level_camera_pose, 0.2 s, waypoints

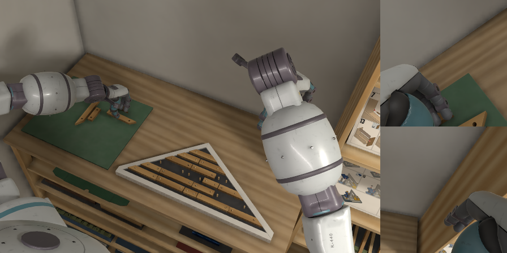R 266 823 727, 0 100 0, 78 0 62, 119, tips 21 -14 152, 30 130 154, 6 130 155. L -246 1336 1161, -1 100 0, -45 -1 -89, 25, tips 21 -36 153, 33 -81 154, 9 -81 154. Base. Camera 1391, 3 78 63, 100 -3 0
R566706432500600500578500562119t500500500i500500500m500500500 L439834540499600500455499411025t500500500i500500500m500500500 B500500500

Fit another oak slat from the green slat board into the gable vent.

L439837540499600499452499412024t499500500
